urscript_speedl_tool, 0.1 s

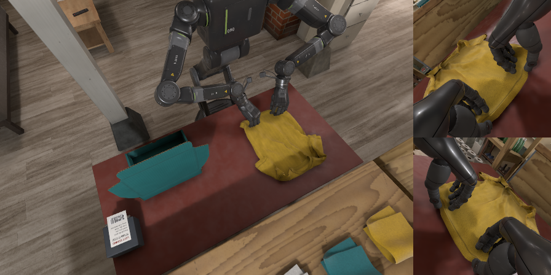R 190 916 603, 5 100 6, 78 0 -63, 17, tips 15 29 124, 21 59 126, 4 62 125, -13 59 122, -28 63 109. L 304 915 657, -9 100 0, -2 0 100, 15, tips 15 -30 124, 21 -58 126, 4 -62 125, -13 -60 122, -28 -62 109. Base. Camera 932, -4 88 48, 100 5 0

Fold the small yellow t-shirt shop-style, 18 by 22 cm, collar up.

speedl(in_tool([-0.001, 0.006, -0.001, 0.00, 0.00, 0.00]), a=5) # right
rq_move(231) # right
set_thumb([0.000, 0.013, 0.000]) # right
set_index([0.000, -0.011, 0.002]) # right
set_middle([0.000, 0.000, 0.000]) # right
set_ring([0.000, -0.018, 0.000]) # right
set_little([0.001, -0.017, 0.000]) # right
speedl(in_tool([-0.004, -0.008, 0.001, 0.00, 0.00, 0.00]), a=5) # left
rq_move(237) # left
set_thumb([0.000, -0.016, 0.000]) # left
set_index([0.000, 0.027, 0.000]) # left
set_middle([0.000, 0.020, 0.000]) # left
set_ring([0.000, 0.015, 0.000]) # left
set_little([0.001, 0.016, 0.000]) # left
set_base([0.000, 0.000, 0.00])
